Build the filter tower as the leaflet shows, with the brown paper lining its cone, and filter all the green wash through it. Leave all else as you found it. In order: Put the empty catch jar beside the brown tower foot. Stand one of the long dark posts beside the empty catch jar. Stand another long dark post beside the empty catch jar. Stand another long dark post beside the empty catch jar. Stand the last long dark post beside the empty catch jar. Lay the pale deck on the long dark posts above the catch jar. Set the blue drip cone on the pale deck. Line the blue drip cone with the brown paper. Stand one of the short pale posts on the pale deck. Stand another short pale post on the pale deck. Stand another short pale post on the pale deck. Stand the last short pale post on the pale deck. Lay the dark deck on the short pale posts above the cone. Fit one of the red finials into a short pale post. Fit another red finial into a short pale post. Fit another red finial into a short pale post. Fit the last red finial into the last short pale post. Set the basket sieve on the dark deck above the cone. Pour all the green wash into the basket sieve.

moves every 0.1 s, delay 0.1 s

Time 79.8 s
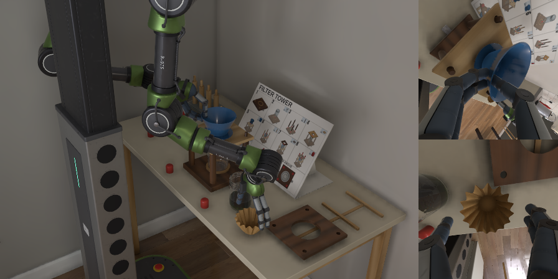C531 R537773586500600499551499414126t500427645i512572647m488572647e468685590 L496734677557581487580441485000t500509645i512494646m488493646e371672666

Lt500503500i500497500m500497500
Lt500503499i500496500m500495500
Lt500510499i500490500m500490500
Lt500508500i500490500
Lm500493501
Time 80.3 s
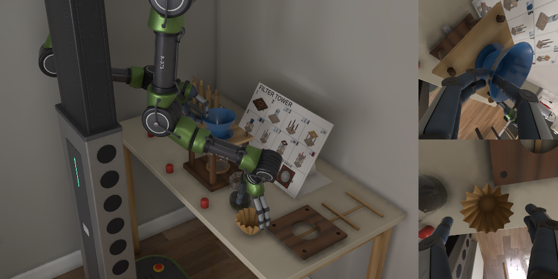C531 R537773586500600499551499414126t500427645i512572647m488572647e468685590 L496734676557581487580441485008t500514645i512489646m488488646e371672666

hold
hold
R499509502501499500500 L496491501
R499518503t500505500i500496500m500496500 L492481502
R499524503t500513500i500488500m500489500 L490470506500499501500
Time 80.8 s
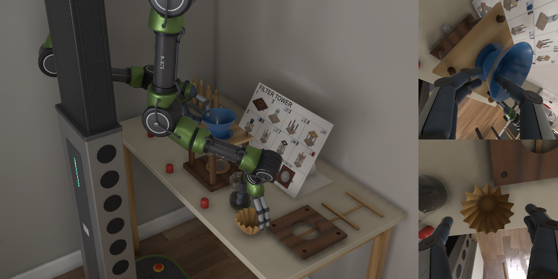C531 R537774587500600500552500414126t500427645i512572647m488572647e468685590 L496733677557581487580441485021t500520645i512481646m488482647e371672665

R500524502i500488500m500489500 L492464511500499502500
R500517501t500512500i500489500m500490499 L503462524501497505500
Rt500512500i500489500m500490499 L516464539501496509500
Rt500512500i500489500m500489500 L529474553502494513500
Rt500512500i500489500m500488500 L536486562502493515500
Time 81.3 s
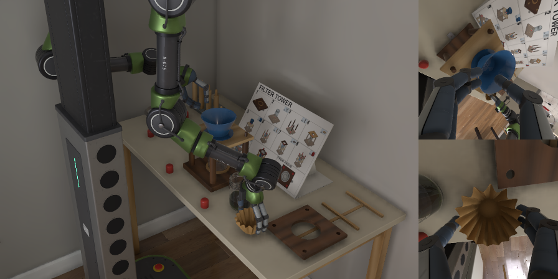C531 R537781587500600500552500415093t500445645i512555647m488556647e472685589 L496720684553584489583446487021t500520645i512481646m488482647e372671659

Rt500505500i500496500m500490500 L540499567502493516500
Rt500505500i500495500m500495500 L539508569501493515500t500505501i500495501m500495500
Rt500501500i500499500m500499500 L534514571501494514500t500507501i500493501m500492500
Rt500503500i500498500 L527518572501494513500t500507500m500493500
Rt500503500i500498500m500499500 L516520574501495512500i500496500
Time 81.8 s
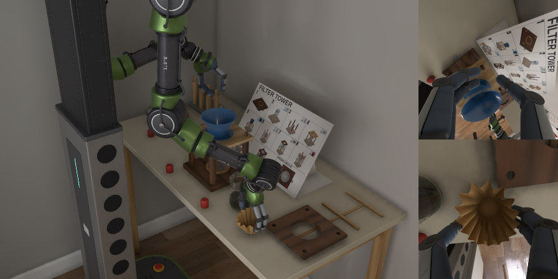C531 R537782587500600500552500415075t500454645i512547647m488546647e472685589 L512722712535593494593465494033t500525646i512476647m488476647e404684668

L507520575501496511500
Ri500498500m500498500 L499520575501496511500
R499498500t500502500i500498500m500498500 L495521575502496511500
R499490500t500502500i500498500m500498500 L493522575502496512500
R500479501 L493524575502496513500
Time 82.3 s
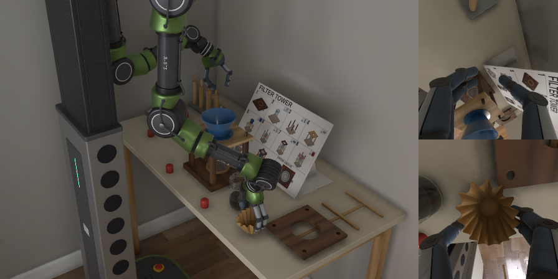C531 R537782587500600500552500415070t500457645i512544647m488544647e472685589 L513730738523597496597477498036t500527645i512474647m488474647e420686679

R503463504 L494526574502496514500
R506449510500501499500t500501500i500499500m500499500 L495528572502496514500
R509440519 L496530565502497513500
R510436528500501499500 L497530556502498511500
R507438538i500499500m500499500 L498528541
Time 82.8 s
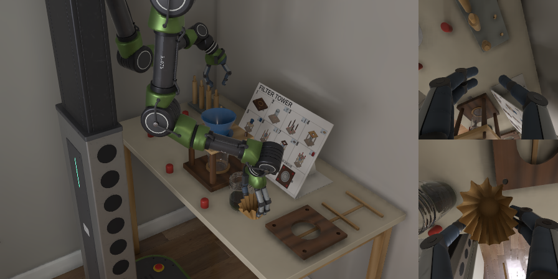C531 R539766591501600500551499414067t500459645i512543647m488543647e467685589 L511741765505600499600495503036t500527645i512474647m488474647e435683697

R503441546500499500500 L499523528501499504500
R498446552 L499515515
R493449556500497501500 L500508507
R489452558501497501500
R486454560501496501500
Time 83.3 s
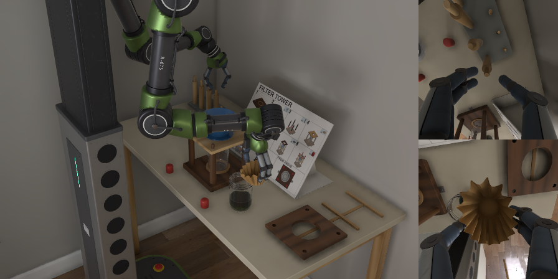C531 R540744609501600499553498415067t500459645i512543647m488543647e463684585 L511748775500600500600500504036t500527645i512474647m488474647e441679706

R483456560502496501500
R480456559502496501500
R476456558502496501500
R473456557501495500500
R471457556501495500500
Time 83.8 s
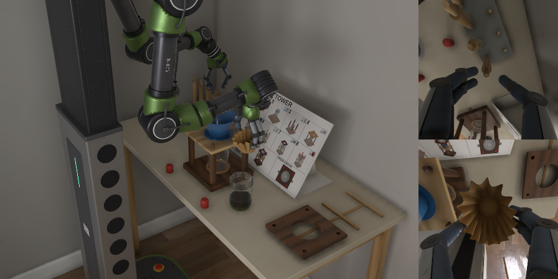C531 R534727632500600499557499418067t500459645i512543647m488542647e466684580 L511749775500600500600500504036t500527645i512474647m488474647e441679707

R470458556501495500500
R469460557501495501500
R468463559501495501500 L499499499
R466470561501495501500
R465480561501496500500
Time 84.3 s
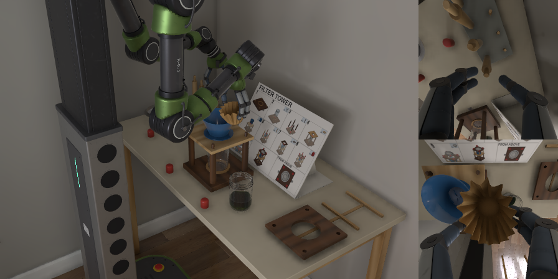C531 R522712653500600499562499422067t500459645i512543647m488542647e475686581 L511748775500600500600500504036t500527645i512474647m488474647e441679707

R467495555501496500500
R471509546501497500500
R479519531
R487522518501498501500
R494516508
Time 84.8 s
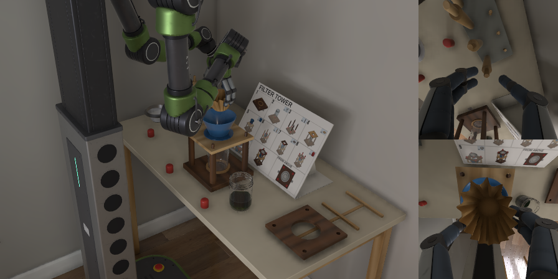C531 R512712672501600499566499425067t500459645i512543647m488542647e482686588 L511749775500600500600500504036t500527645i512474647m488474647e441679707

R498509502
R499503500501500500500
R500501499
hold
hold
R500505499
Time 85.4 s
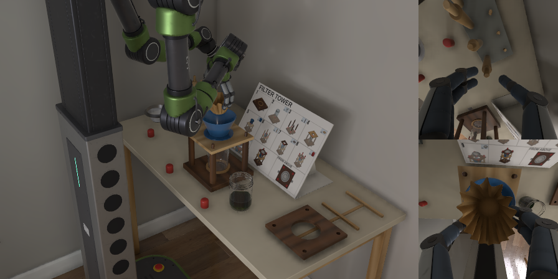C531 R511716674500600500566500425067t500459645i512543647m488542647e482686588 L511749775500600500600500504036t500527645i512474647m488474647e441679707

R500510499
R500516499
R500519500
R500519500
R500516500
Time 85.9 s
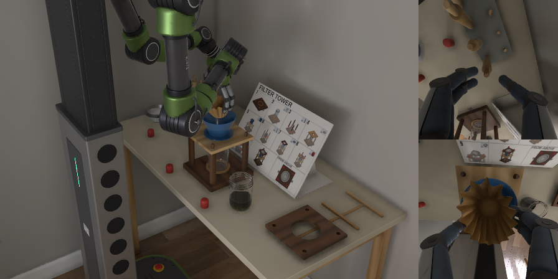C531 R511720674500600500566500425067t500459645i512543647m488542647e482686587 L511748775500600500600500504036t500527645i512474647m488474647e441679707

R500511499500500500500
hold
hold
R499500499
hold
hold
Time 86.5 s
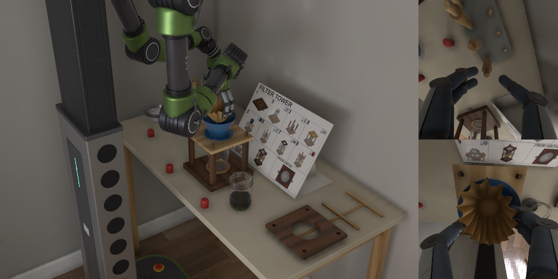C531 R511724674500600500566500425067t500459645i512543647m488542647e481686587 L511748775500600500600500504036t500527645i512474647m488474647e441679707

R499493500
R499488500
R499490500
R499498499
R500507499
R500512499
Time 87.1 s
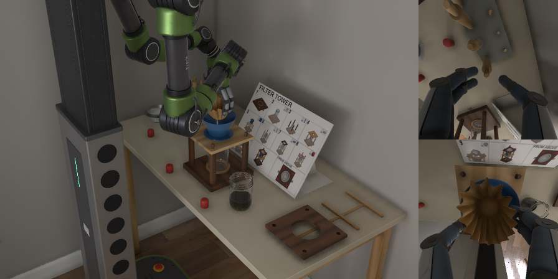C531 R511722674500600500566500425067t500459645i512543647m488542647e482686587 L511749775500600500600500504036t500527645i512474647m488474647e441679707

R500514499
R499513499
R499510499t500495500i500504500m500504500
Rt500485501i500513501m500513501
Rt500479500i500518500m500518500
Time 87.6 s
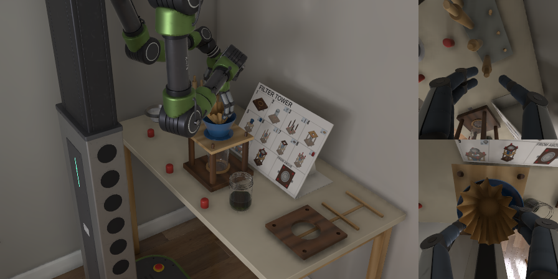C531 R511726675500600500566500425067t500458645i512543647m488543647e481686587 L511748775500600500600500504036t500527645i512474647m488474647e441679707

R500501499i500516500m500516500
Rt500490499i500509499m500509499
hold
hold
Ri500502499
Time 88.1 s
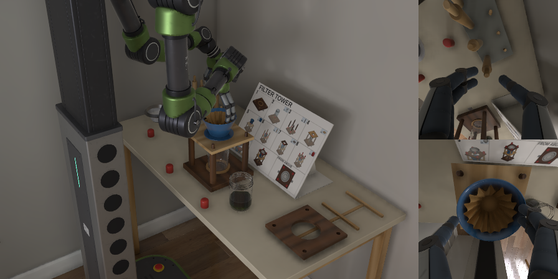C531 R511727675500600500566500425106t500438646i512560647m488561647e481686587 L511748775500600500600500504036t500527645i512474647m488474647e441679707

R500496498i500502499 L500503498
R500488498i500503499 L500512498
R501478497t500507500i500494500m500494500 L500523497
R503470495500501500500t500512500i500487500m500488500 L500533498
R509467487t500512500m500488500 L500538498t500495500i500505500m500506500
R520470473t500512500i500488500m500488500 L500535499
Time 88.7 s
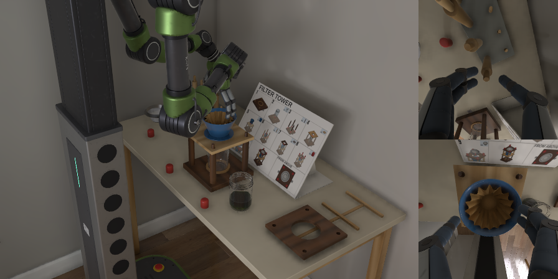C531 R511722674500600500566500425097t500443646i512557647m488557647e481686587 L511754775500600500600500504036t500527645i512474647m488474647e442678707

R530478460500502500500t500512500i500488500m500488500 L500527499501500500500i500505500
R538492450t500512500i500488500m500488500 L499517498t500495500i500505500m500506500
R541506445500503500500t500503500i500497500m500498500 Lt500495500i500505500m500506500
R542519444499503500500t500501500i500499500m500499500 Li500505500m500506500
R541527445499503500500t500502500i500498500m500498500 Lt500495500i500506500m500506500
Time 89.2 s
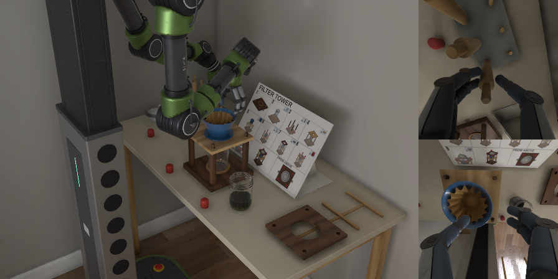C531 R522715661500600501564501424064t500459646i512540646m488540647e479686584 L511764775500600500600500504022t500520645i512481647m488482647e444677710

R540533447499503500500t500510499i500493500m500492500 Lt500498500i500506500m500506500
R539537449t500501500i500499500m500499500 Li500502499m500502499
R538540450499502500500t500507499i500494499m500495499 Lt500493497i500505497m500506497
R538541450499502499500t500498500i500500501m500501500 L500496499t500487495i500509496m500509496
R537542451499503499500i500500501m500499500 L500487499t500484493i500511495m500511495
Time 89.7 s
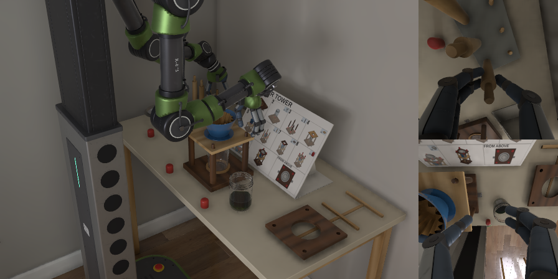C531 R539729639499600500561501421055t500464645i512536646m488537646e475686584 L511765775500600500600500504016t500518645i512485646m488486647e444677710

R537542451500503499500i500501500m500501500 L500475497500501500500i500511496m500511496
R536543451500503499500 L499462491500502500500
R536543451 L498453481500504500500t500487495
R536542451499503499500 L497449467500506500500i500512496m500512495
R536542451 L497447455500509500500
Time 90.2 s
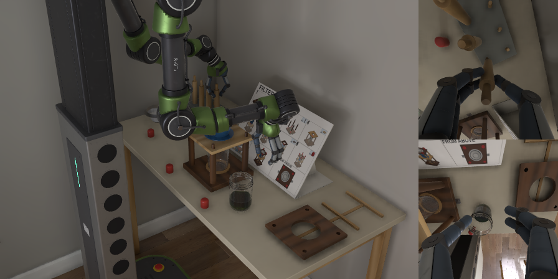C531 R552744622499600501559501419058t500462645i512537646m488537646e479686586 L511756773500600500600500502014t500516644i512485646m488486647e441679706

R537541451499503500500 L497449445500510501500
R535539453 L496451440500512501500
R533534456 L496454437500512501500
R528528462500501499500 L496456436499513501500
R522520470 L495458435499513500500
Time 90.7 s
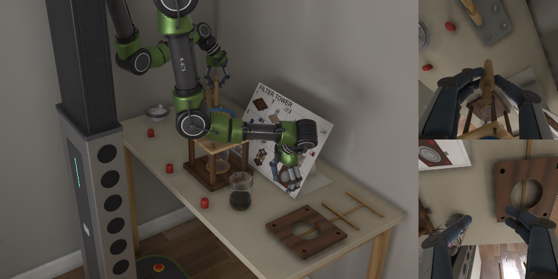C531 R566759604499600500556501417058t500462645i512537646m488537646e492685587 L510736754500600501599500489014t500516644i512485646m488486647e433684692

R515513479 L495459434499513500500
R508507487 L494460433499513500500
L495460433499513501500
L495461434499513501500
L495461434500514501500
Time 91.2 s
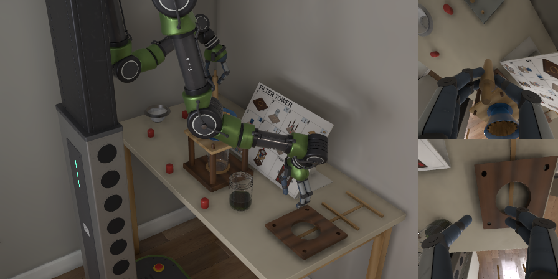C531 R572765596500600501556501417058t500462645i512537646m488537646e499684586 L509721729500600501596501473014t500516644i512485646m488486647e425686682

L495462433500514500500
L495464432500514500500
L496466431499514500500
R499499500 L496469429499514501500
L496474428499513501500
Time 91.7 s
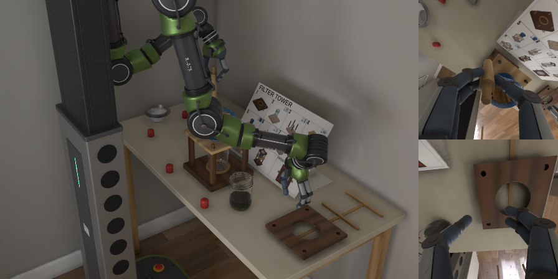C531 R572765596500600500556500417058t500462645i512537646m488537646e499684586 L507707703499600502590502456014t500516644i512485646m488486647e419686678

L496479426499513501500
L497485424499513500500
L497492424498514500500
L498500423498514500500
L499511426499515500500
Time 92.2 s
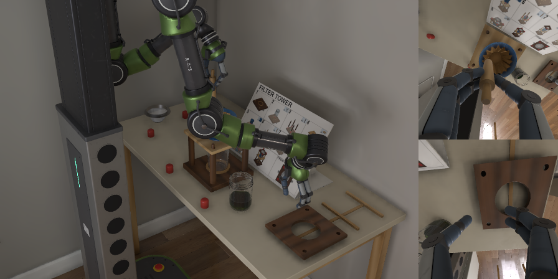C531 R572765596500600500556500417058t500462645i512537646m488537646e500684586 L506699676499600502581502441014t500516644i512485646m488486647e418686678

L501525431499515500500
L501537441499514500500
L501546456499510500500
L500547472499507500500
L500542486
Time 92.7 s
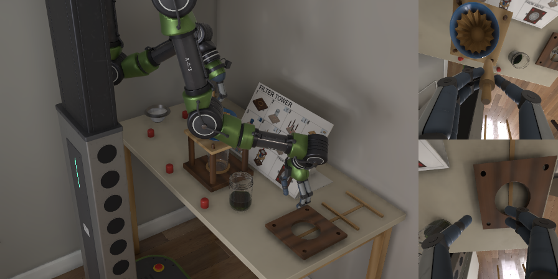C531 R572765596500600500556500417058t500462645i512537646m488537646e500684586 L506707651499600502568502427014t500516644i512485646m488486647e417686679

L499532494
L499519498
hold
hold
hold
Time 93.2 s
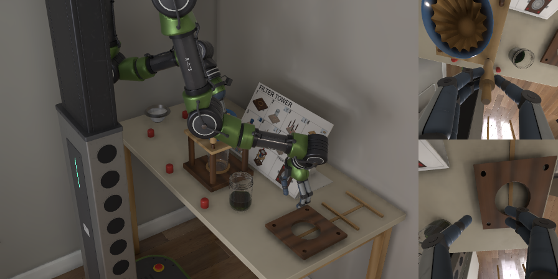C531 R572765596500600500556500417058t500462645i512537646m488537646e500684586 L506719647499600501566502425014t500516644i512485646m488486647e415686680

hold
hold
hold
R499499501
L498499501
R498499501
hold
L498500500
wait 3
L498499500501500499500
L498500500
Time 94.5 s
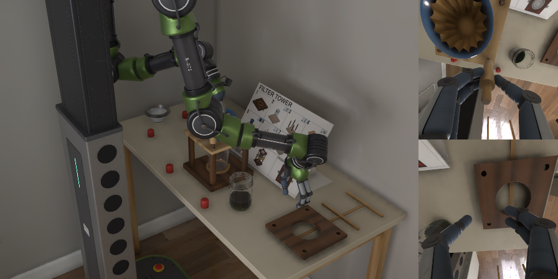C531 R572765596500600500556500417058t500462645i512537646m488537646e499684586 L506719647499600501566502425014t500516644i512485646m488486647e414686680

L498502500
L498504501
L498506501
L498506501
L499507500
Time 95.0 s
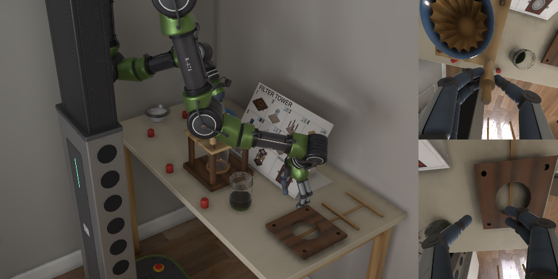C531 R572765596500600500556500417058t500462645i512537646m488537646e499684586 L506721647499600502566502425014t500516644i512485646m488486647e413686680

L499506500
L499507500
L498506500
L498506500
L499506500
